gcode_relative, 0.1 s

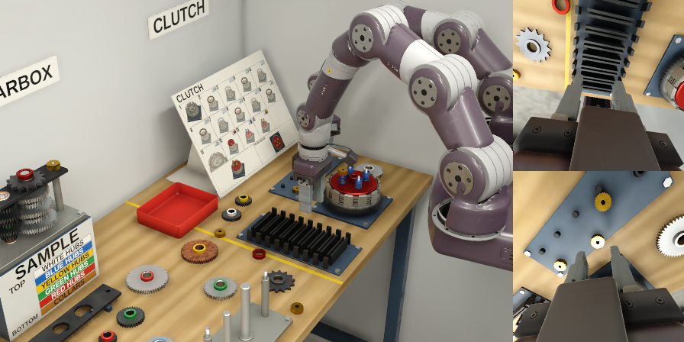R 519 -301 72, -1 0 -100, -65 -76 0, 36. L 427 14 135, -1 0 -100, -14 -99 0, 45. Base. Camera -35 1343 1019, 36 -79 -50, -91 -41 0

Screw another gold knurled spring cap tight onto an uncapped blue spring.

T1 G91 G1 X0.4 Y-0.3 Z-3.9 A0.1 B-0.1 C0.4 S35.6
